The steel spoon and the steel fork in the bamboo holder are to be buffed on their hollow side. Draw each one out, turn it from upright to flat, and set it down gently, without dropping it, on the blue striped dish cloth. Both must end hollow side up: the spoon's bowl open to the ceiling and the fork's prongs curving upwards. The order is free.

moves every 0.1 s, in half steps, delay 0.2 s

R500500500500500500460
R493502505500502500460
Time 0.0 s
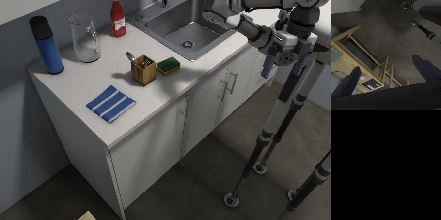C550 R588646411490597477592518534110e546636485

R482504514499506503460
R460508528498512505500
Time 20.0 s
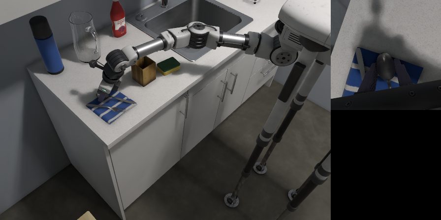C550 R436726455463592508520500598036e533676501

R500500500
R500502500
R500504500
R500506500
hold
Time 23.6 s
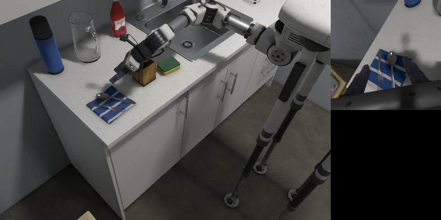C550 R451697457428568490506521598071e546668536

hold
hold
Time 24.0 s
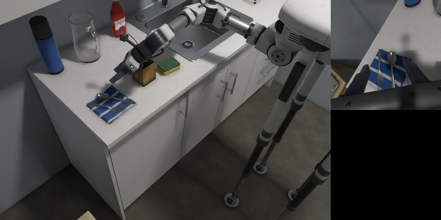C550 R451697457428568490506521598071e546668536

done
